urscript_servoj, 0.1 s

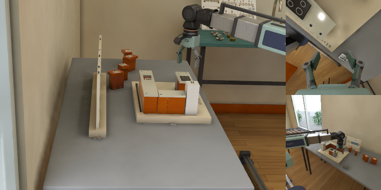R joints 39 96 86 86 0 -95 -86, 541 -395 100, 0 0 -100, 74 -68 0, 78. Torso joints 662. Camera 896 1551 717, -8 -93 -37, -100 6 5
servoj([0.6787, 1.6671, 0.086, 0.086, 0.0032, -1.6645, -1.5042])
rq_move(47)
set_torso([0.662])

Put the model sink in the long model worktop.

servoj([0.7377, 1.6519, 0.096, 0.095, 0.0027, -1.6488, -1.3364])
